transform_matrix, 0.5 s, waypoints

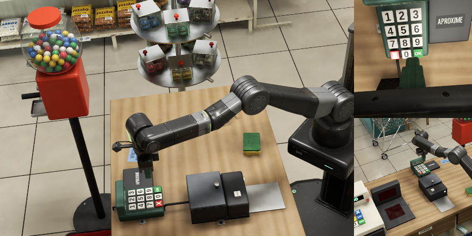R 720 -351 146, 0 0 -100, -70 -71 0, 0. Camera 1534 593 1568, -52 -50 -69, -63 77 -8
matrix: 0.712 -0.702 0.002 0.720 -0.702 -0.712 0.002 -0.351 0.000 -0.003 -1.000 0.146; gripper: 0.000

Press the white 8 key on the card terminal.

matrix: 0.706 -0.709 0.000 0.739 -0.709 -0.706 0.004 -0.343 -0.003 -0.002 -1.000 0.080
